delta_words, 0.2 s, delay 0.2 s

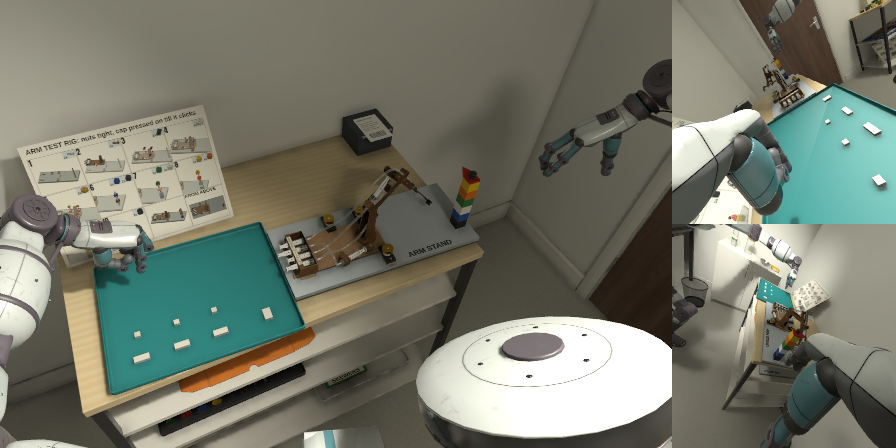R 605 792 903, -1 100 0, -100 -1 -1, 119, tips 21 -14 152, 30 130 154, 6 130 155. L -411 927 687, 15 99 8, -88 17 -44, 0, tips 30 -55 100, 26 -59 153, 9 -55 93. Base. Camera 1015, 3 75 67, 100 -4 0

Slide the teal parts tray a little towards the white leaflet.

R down 1 tipaway 0t500500500i500500500m500500500 L left 66 down 22 near 19 tipaway 0t500500500i500500501m500500500 B500500500
